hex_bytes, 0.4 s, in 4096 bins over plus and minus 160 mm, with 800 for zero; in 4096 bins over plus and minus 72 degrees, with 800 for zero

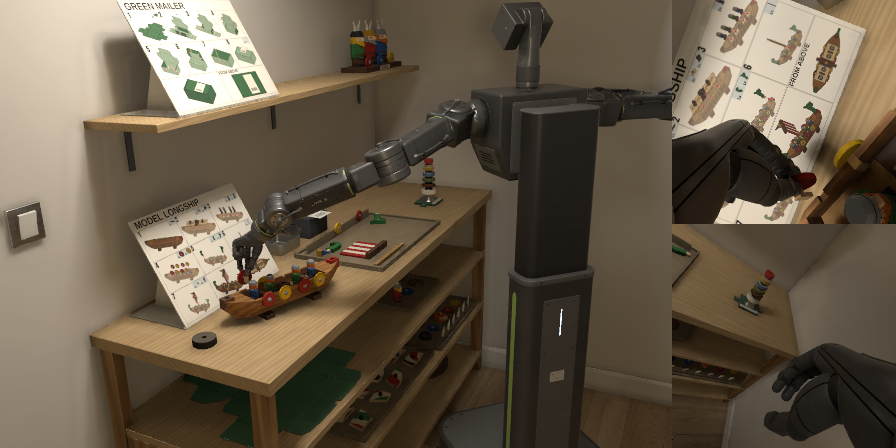R 734 480 2265, 0 100 0, -53 0 85, 19, tips 12 24 105, 20 55 105, 5 55 105, -9 34 56, -18 33 50. L -261 625 1593, -24 95 -22, 68 1 -74, 1, tips 12 -31 105, 20 -43 106, 6 -47 105, -8 -36 47, -18 -35 43. Base. Camera 1574, -1 30 95, 100 4 0

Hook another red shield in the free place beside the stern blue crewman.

803803800800800800C478008008008008008008008008008008008008008008008207FC85D800800800FFF81E7F3802800800800800800800800800800800800800800800800
